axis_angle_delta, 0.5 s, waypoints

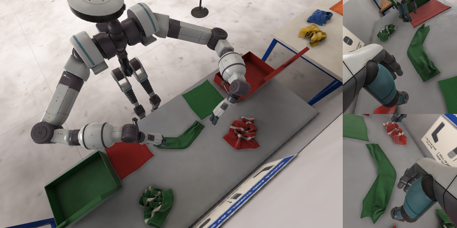R 621 -158 949, 0 0 -100, 68 73 0, 55, tips 21 21 154, 29 96 155, 6 96 155. L 731 252 991, 0 1 -100, -20 98 1, 45, tips 21 -25 153, 30 -91 154, 6 -91 154. Base. Camera 948 -192 1988, -38 20 -90, 59 80 -7

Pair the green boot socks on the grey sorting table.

right position: -2.3 2.1 -6.5; rotation: 0.23 -0.11 0.97 4.0; gripper: 5.5; thumb: 0.0 0.0 0.0; index: 0.0 0.0 0.0; middle: 0.0 0.0 0.0
left position: 0.0 0.0 0.0; rotation: 0.59 0.32 0.75 0.1; gripper: 4.5; thumb: 0.0 0.1 0.0; index: 0.0 0.0 0.0; middle: 0.0 0.0 0.0
base: 0.0 0.0 0.0
